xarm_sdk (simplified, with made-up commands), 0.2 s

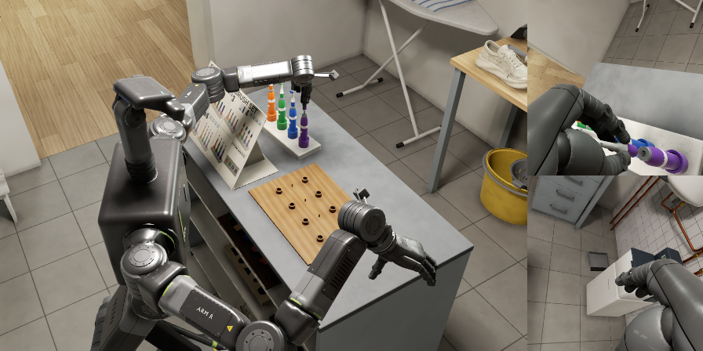R 560 -235 389, 0 0 -100, 100 0 0, 96, tips 15 -12 123, 21 106 124, 4 106 125, -13 107 122, -28 104 102. L 441 650 229, -6 -1 -100, -17 -99 2, 5, tips 15 -35 124, 24 -54 125, 6 -55 126, -11 -43 56, -22 -42 51. Base. Camera 255 -985 1398, 1 73 -68, 100 -4 -3
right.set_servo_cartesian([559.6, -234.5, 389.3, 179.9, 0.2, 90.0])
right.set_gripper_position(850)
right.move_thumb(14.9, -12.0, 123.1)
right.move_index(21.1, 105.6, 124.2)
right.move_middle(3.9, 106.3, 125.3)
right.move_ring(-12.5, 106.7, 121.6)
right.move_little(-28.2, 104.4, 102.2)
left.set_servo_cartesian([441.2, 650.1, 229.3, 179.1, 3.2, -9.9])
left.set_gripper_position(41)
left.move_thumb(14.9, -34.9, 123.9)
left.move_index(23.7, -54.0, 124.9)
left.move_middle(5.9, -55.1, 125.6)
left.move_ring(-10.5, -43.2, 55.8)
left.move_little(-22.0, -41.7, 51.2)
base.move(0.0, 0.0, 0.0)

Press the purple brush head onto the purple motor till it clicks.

right.set_servo_cartesian([559.8, -234.5, 389.1, 179.9, 0.1, 90.0])
left.set_servo_cartesian([442.5, 650.3, 223.7, 178.7, 4.4, -7.9])
left.set_gripper_position(0)
left.move_thumb(15.1, -44.9, 120.9)
left.move_index(22.4, -48.6, 122.7)
left.move_middle(5.9, -48.8, 122.5)
left.move_ring(-10.3, -42.9, 55.8)
left.move_little(-21.6, -41.6, 51.2)
base.move(0.0, -0.1, 0.0)
